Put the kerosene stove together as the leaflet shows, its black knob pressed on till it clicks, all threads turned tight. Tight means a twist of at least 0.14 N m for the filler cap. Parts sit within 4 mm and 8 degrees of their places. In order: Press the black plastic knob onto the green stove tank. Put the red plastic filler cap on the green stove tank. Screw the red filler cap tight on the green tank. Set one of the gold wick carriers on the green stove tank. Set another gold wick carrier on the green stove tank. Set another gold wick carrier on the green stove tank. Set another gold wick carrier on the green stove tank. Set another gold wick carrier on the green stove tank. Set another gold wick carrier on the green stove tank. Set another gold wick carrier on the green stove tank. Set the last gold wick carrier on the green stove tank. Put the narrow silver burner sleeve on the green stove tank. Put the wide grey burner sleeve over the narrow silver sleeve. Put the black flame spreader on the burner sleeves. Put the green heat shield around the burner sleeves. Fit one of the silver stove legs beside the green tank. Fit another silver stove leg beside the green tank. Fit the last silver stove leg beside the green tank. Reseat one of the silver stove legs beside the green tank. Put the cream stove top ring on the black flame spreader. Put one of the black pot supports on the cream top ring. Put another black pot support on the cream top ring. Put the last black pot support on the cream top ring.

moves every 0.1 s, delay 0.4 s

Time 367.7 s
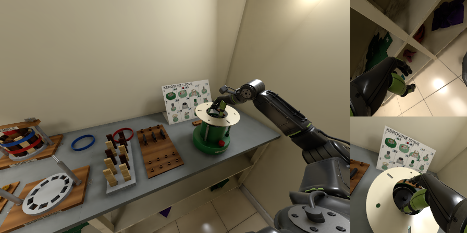C535 R554592386478598503490495599084t513506627i521604625m504607625r488605622l472604602e609575303 L404734248486597482530487406030t515476624i523431625m506431625r490460566l479461559e440633184 E478535

R499500499t511453480i500504499
R499503499500499500500t512453480
R499506499
R499507498500499500500i500504498
R499507498t510453479
R499506498500499500500i500505498
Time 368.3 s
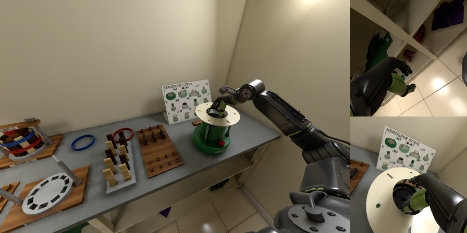C535 R554592386478598503490495599085t513506627i521604625m504607625r488605622l472604602e609575303 L404734248486597482530487406030t515476624i523431625m506431625r490460566l479461559e440633184 E478535

R498507499
R498509499
R499508499t510454480i500506498m501516496
R499504499t511455480
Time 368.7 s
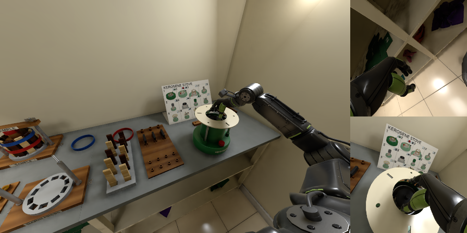C535 R554596386478597502488495599085t514505627i521604625m504606625r488604622l472604602e609576302 L404734248486597482530487406030t515476624i523431625m506431625r490460566l479461559e440633184 E478535

Ri501506497
hold
Rt511454481i501506498
Rt512455481m501515495
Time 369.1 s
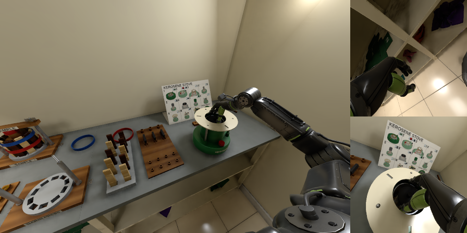C535 R554600386478597501488496599085t513505627i521604625m504606626r488604622l472604602e610577301 L404734248486597482530487406030t515476624i523431625m506431625r490460566l479461559e440633184 E478535

hold
hold
R499498499t509454481m501514495
Rm501513495
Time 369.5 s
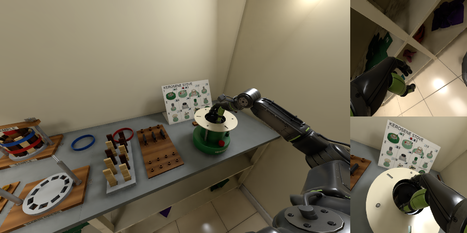C535 R554601386477597502488495599086t514506627i520606624m504607626r487605622l472604602e610577301 L404734248486597482530487406030t515476624i523431625m506431625r490460566l479461559e440633184 E478535

Rt508454482i502505498
Rt508454481m501513496
R500498499t507455482
Rm501513497
